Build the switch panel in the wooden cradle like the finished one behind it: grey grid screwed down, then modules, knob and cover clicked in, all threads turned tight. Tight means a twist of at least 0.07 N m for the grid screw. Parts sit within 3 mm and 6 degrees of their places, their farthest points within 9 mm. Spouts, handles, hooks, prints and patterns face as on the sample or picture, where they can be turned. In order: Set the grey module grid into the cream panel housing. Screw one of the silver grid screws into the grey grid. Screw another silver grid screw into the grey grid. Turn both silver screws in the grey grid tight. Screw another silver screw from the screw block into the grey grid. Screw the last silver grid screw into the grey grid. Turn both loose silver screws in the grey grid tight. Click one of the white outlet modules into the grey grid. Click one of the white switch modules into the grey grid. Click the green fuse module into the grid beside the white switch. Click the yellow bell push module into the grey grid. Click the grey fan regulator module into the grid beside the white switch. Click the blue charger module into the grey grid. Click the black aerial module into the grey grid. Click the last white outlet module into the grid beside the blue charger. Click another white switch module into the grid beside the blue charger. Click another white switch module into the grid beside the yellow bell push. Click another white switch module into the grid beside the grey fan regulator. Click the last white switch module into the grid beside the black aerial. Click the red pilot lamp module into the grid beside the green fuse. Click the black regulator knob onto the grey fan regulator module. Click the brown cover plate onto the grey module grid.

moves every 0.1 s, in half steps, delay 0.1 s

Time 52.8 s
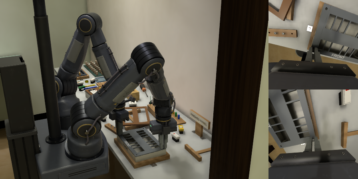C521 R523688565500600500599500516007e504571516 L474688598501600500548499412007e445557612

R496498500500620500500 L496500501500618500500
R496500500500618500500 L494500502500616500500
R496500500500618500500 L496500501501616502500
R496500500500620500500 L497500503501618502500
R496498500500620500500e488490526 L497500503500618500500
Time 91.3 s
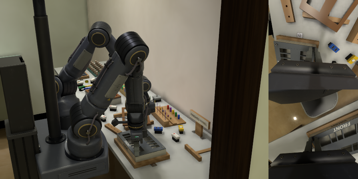C521 R494688552500600500505500600007e491562512 L503688611500600500593500537007e456567600

R498498501500620500500 L498498501498620501500
R498498501500622500500e493494515 L496498501498620501500
R496498501500622500500 L496498501498620501500
R496498501500622500500 L496498501498622501500
R496498501500622500500 L498498501500622500500
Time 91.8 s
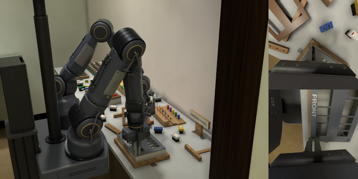C521 R494688552500600500591500541007e489560516 L503688611500600500575500434007e458565614

R496498501500620500500 L498498501500618500500
R496498501500624500500 L498498501500622500500
R498498501500624500500 L496498501500624500500
R498498501500620500500 L496498501500620500500
R496500501500620500500 L498498501501618502500
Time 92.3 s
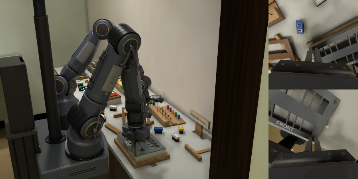C521 R494688552500600500577500436007e485557523 L503688611500600500474500403007e459567627

R496500501500620500500 L498498501501618502500
R498498501500622500500 L499498503500622500500
R498498501500622500500 L497498503498622501500
R496498501500622500500 L496498501500622500500
R496498501500624500500 L496498501500622500500
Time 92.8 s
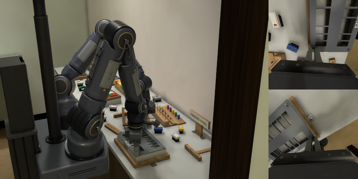C521 R494688552500600500480500402007e481555531 L503688611500600500402500478007e460571639

R496498501500624500500 L496500501500622500500
R498498501500622500500 L497500503501622502500
R498498501500622500500 L497498503500624500500
R498498501500622500500 L497498503500622500500
R496498501500624500500e484500527 L496500501500624500500
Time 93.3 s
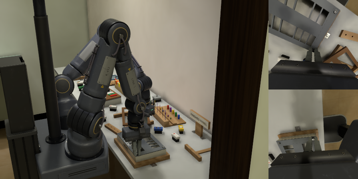C521 R494688552500600500403500474007e476554540 L503688611500600500436500577007e460576650

R496500501500624500500 L496500501500624500500
R496500501500622500500 L496498501500622500500
R496498501500622500500 L496498501500624500500
R496498501500614500500 L496498501500616500500
R496498501500574500500 L498500501500576500500
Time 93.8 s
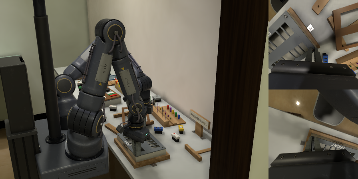C521 R494688552500600500433500574007e471555548 L503688611500600500540500592007e461583659

R496500501500530500500
hold
hold
R496498501500498500510 L496498501500500500510
R496498501500498500507 L496498501500500500507
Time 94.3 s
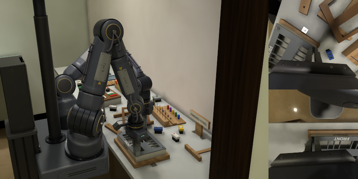C521 R494688552500600500452500588007e470555552 L503688611500600500560500580007e462585661

hold
hold
R497500499500490500500 L497500499500490500500
R497500499500450500500 L499500498500450500500
R497500499500406500500 L499498498500406500500
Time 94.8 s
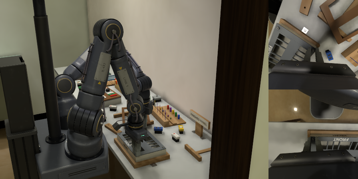C521 R494688552500600500447500585014e470555551 L503688611500600500554500584014e461585661

R499498498500382500500 L499498498500384500500
R499498498500378500500 L497498499502380499500
R498498501500378500500 L498498501502376499500
R498500501500378500500 L497500499500376500500
R498500501500378500500 L500500500500376500500
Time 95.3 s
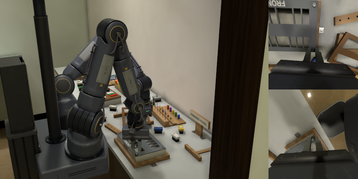C521 R494688552500600500400500496014e474554544 L503688611500600500455500589014e461579653

R499498498500376500500 L500498500500376500500
R499498498501378502500 L500498500502378499500
R497498499500378500500 L497498499502378499500
R497500499500380500500e520506463 L497498499500380500500
R498500501500380500500 L497500499500380500500
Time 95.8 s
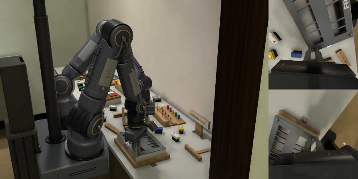C521 R494688552500600500460500408014e478554535 L503688611500600500400500499014e460572643

R500498500500380500500 L497500499500378500500
R500498500500380500500 L497498499500378500500
R498500501500382500500 L498498501500380500500
R498500501500378500500 L498498501500378500500
R497498499500378500500 L498500501502380499500
